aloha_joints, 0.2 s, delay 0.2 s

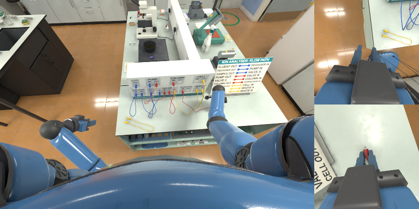R joints 27 30 50 -28 -75 84, 515 -553 837, -12 -45 -89, -97 25 0, 15. L joints 42 -8 135 27 -108 -47, 382 360 1026, 48 -15 -87, -30 -95 0, 30. Torso joints 760. Base. Camera 98 -6 1669, 50 -4 -87, -8 -100 0
[0.738, -0.139, 2.348, 0.469, -1.886, -0.819, 0.31, 0.474, 0.519, 0.873, -0.489, -1.311, 1.460, 0.15, 0.760, 0.000, 0.000, 0.000]

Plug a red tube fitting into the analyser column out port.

[0.737, -0.139, 2.348, 0.469, -1.886, -0.819, 0.31, 0.474, 0.507, 0.933, -0.486, -1.357, 1.437, 0.01, 0.760, 0.000, 0.000, 0.000]
